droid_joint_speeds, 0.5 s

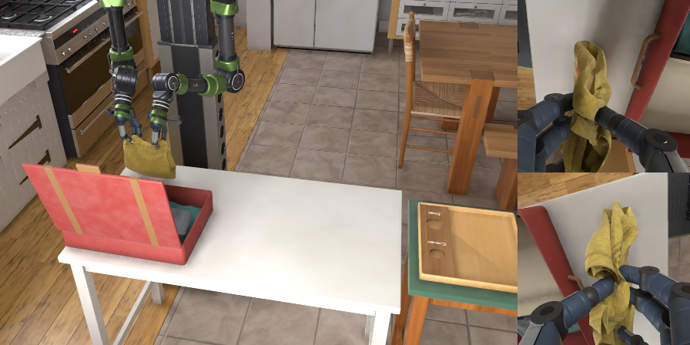R joints -30 -9 123 -18 -75 -141, 431 -42 183, 5 16 -99, -99 13 -3, 2, tips 0 2 142, 12 22 144, -12 20 147. L joints -25 -9 122 -15 -73 -146, 444 62 182, 6 -15 -99, 99 11 4, 5, tips 0 -2 142, 12 -27 145, -12 -21 146. Torso joints 713. Base. Camera 2033 859 1232, -80 -21 -56, -24 97 -1

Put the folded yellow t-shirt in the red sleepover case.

[0.01, 0.07, 0.11, 0.00, -0.15, -0.04, 1.00, 0.000, 0.000, 0.000, 0.000, 0.000, 0.000, 0.000, 0.000, 0.000, 0.01, 0.08, 0.11, 0.01, -0.16, -0.06, 1.00, 0.000, 0.000, 0.000, 0.000, 0.000, 0.000, 0.000, 0.000, 0.000, 0.000, 0.000, 0.000, 0.000]
